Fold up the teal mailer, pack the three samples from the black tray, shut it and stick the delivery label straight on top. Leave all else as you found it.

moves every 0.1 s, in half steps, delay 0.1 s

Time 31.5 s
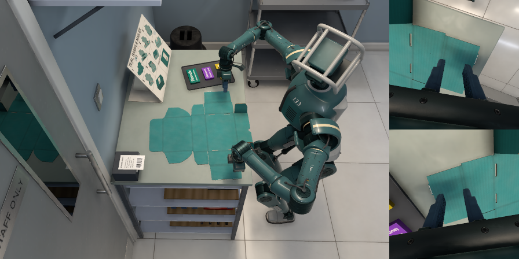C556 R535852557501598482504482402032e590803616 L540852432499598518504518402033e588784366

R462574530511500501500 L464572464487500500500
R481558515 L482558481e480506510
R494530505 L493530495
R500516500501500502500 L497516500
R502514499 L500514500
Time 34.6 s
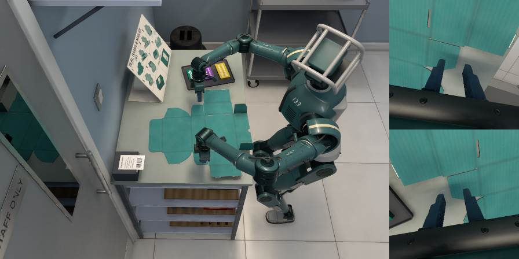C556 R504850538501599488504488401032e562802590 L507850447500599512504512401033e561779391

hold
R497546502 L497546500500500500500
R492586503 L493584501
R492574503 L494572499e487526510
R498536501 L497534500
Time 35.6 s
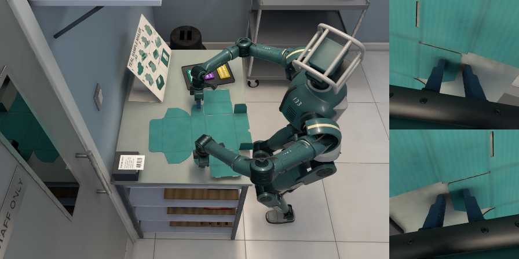C556 R503864539500599488505488401032e563808590 L506864448499599512504512401032e559785393

R501506472 L499508528
R501504472 L499504528
R499496486 L501498517
R500482487493500501500 L501482514507500499500
R500466484490500500500 L500466516511500501500
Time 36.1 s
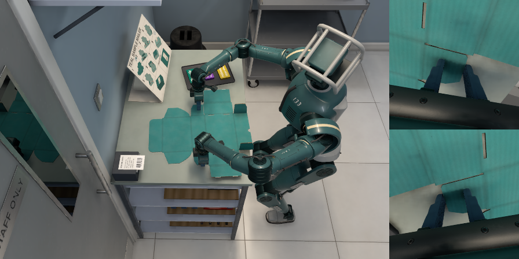C556 R503863536501599489504489401034e562808588 L506864450500599510505510401035e557784395

R501458479487498500500 L500458520514502502500
R502462473486498498500 L500460526514502502500
R502466470484498500500 L501464530516500500500
R501468466484498500500 L500468533516500500500
R503474462486500498500 L500474536514502499500
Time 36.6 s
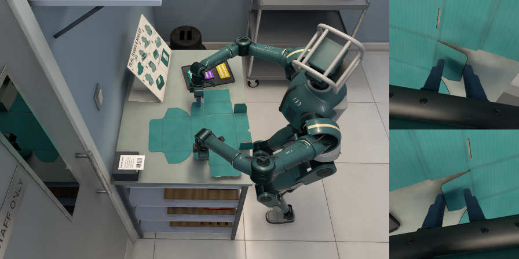C556 R503854534501598482504482402034e562805589 L506854453499598518505518402035e559782393

R502482468486500498500 L499482531514502499500
R500510510479498499500 L501510492520502500500
R500540551473498498500 L503538449527500502500e537538438
R498560552473500498500 L502558448528500501500e538544442
R498556527474500500500e527534525 L502556473526500500500e523546464
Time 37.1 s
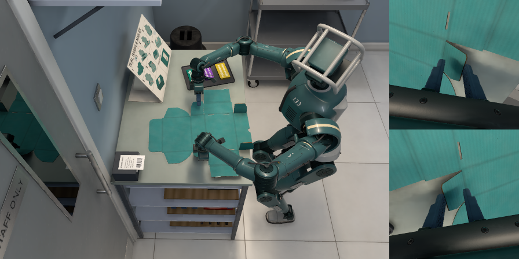C556 R503855536502593465504465407032e566811595 L506855450498593535504535407033e565788384

R499532493482500499500 L499532508518500501500
R501498469490502500500 L498498532511500501500
R502466458492500499500 L499466541508500501500
R502446460490500500500 L501448540508500501500
R503446452493500501500 L499446547507500499500
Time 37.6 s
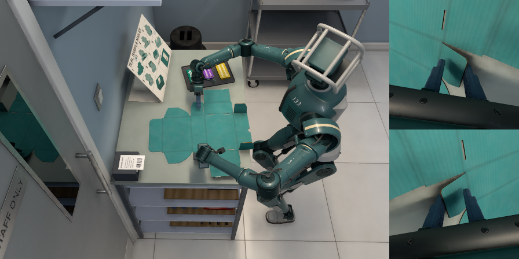C556 R503857532502588453504453412032e567812595 L506858454498588547504547412033e565791383

R503458442 L497458558
R502476432 L498476568
R503496429 L497496571e472488542
R502514432 L498516568e470496546
R502532438 L498534562
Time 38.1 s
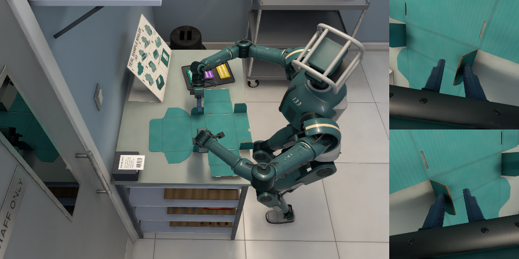C556 R503849516502587450504450413032e562810588 L505849470498587550504550413033e559788391

R501554453 L499554547
R501560469 L498560530
R502542486 L500540513
R500508500 L501508502
R499466518 L502472486
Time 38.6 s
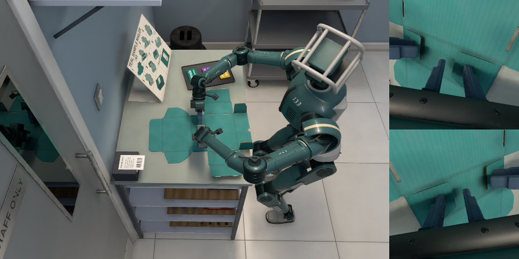C556 R504859506502587450504450413032e560815582 L505859481498587550504550413032e554792399

R499430541 L502438468
R498420568504500499500 L502426445498500501500
R500436581510500503500 L501438430494500499500e531466458
R510460568518504514500 L497458431485502494500e518466481
R526478543524508524500 L494472444474504490500e499468511
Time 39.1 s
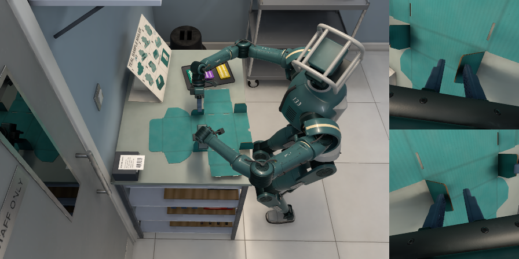C556 R504845519501588453504453412032e562808589 L505846470498587548504549413033e559786391

R538490519526512536500 L490486467468506479500e476474550
R545496503525514541500 L489498489466506470500
R550500496525514544500 L486504501465506469500
R551500493523514545500 L484506505465506469500
R548500493521512542500 L484506505468506469500
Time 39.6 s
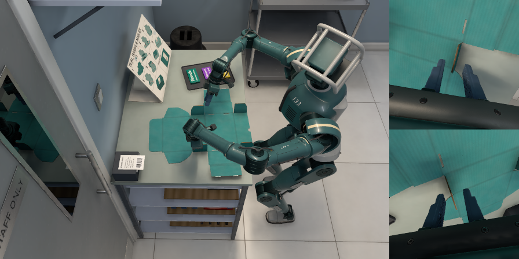C556 R515842524462590479505479402032e571802601 L502843462522596520506519402033e550781412

R543500494520512538500 L485506504471506472500
R545500493521512540500 L491504505480506480500
R548500493522514544500 L498500504490502490500
R536498494516510533500
R515498496507504515500 L499502498
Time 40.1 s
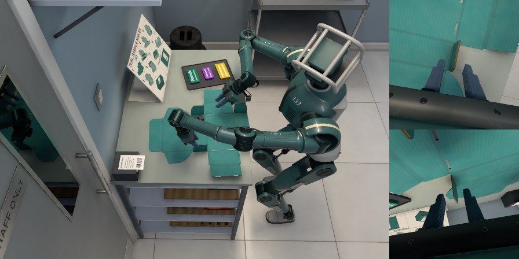C556 R528842522429571501498499400032e567804596 L500843463540592502505500400033e546787431

R503500500
hold
L500500500501500502497
L498514501
L497538502500500500496
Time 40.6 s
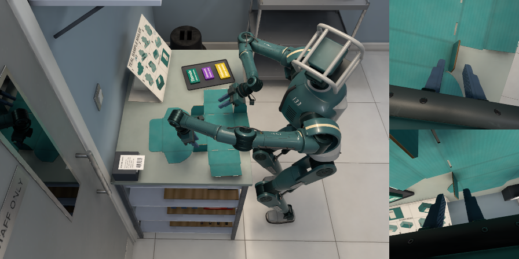C556 R529841522427568502497500400032e566804596 L500843463539592502505500400030e546787431

L495556504
L497558505
L497542502
L500520500
L500504500
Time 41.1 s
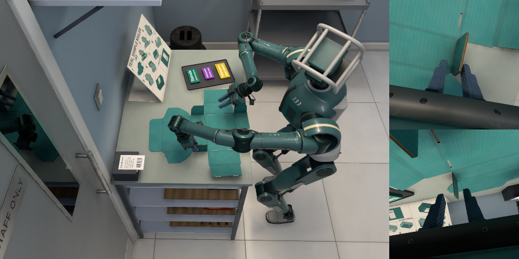C556 R529841522427568502497500400032e566804596 L499856464539592502505500400026e546794434

L500498500500500500474
hold
hold
hold
hold
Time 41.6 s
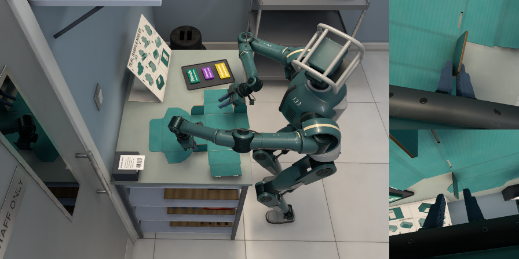C556 R529841522427568502497500400032e566804596 L499856464539592502505500400003e546794434

L488496501499500508500
L470488504499502521500
L457484503499504528500
L454484503499504528500
L451488503501504527500
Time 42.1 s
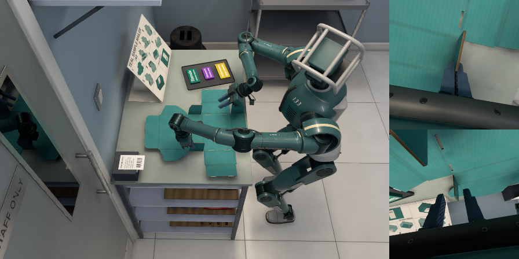C556 R529841522427568502497500400032e566804596 L493853465526597500502500400002e546790433

L451490503501504527500
L451490503499504528500
L450490501499504528500
L450492501501504527500
L450494501501504527500
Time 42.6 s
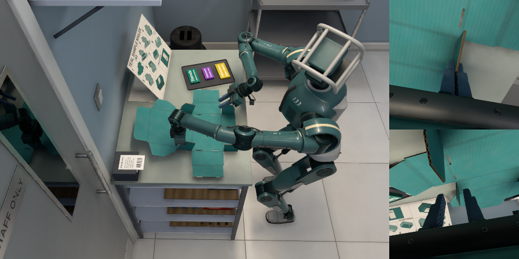C556 R529841522427568502497500400032e566804596 L480850465503600500499500400002e546788433

L463496501502504522500
L480498500500502513500
hold
hold
hold
